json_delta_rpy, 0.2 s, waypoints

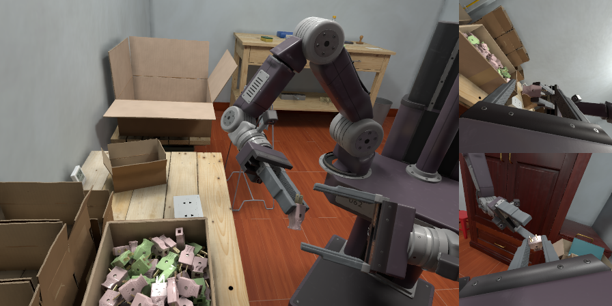R 440 -176 223, 46 86 -21, 83 -34 44, 28. L 447 -135 227, 36 -93 2, -59 -21 77, 92. Camera 850 -37 552, -71 -51 -49, -62 78 8

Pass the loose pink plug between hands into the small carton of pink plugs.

{"right": {"position": {"x": -6.8, "y": -36.0, "z": -2.0}, "rotation": {"roll": -5.8, "pitch": -0.5, "yaw": 1.5}, "grip": 0.00}, "left": {"position": {"x": -11.2, "y": 27.8, "z": 3.1}, "rotation": {"roll": 0.0, "pitch": 0.0, "yaw": -0.1}}}
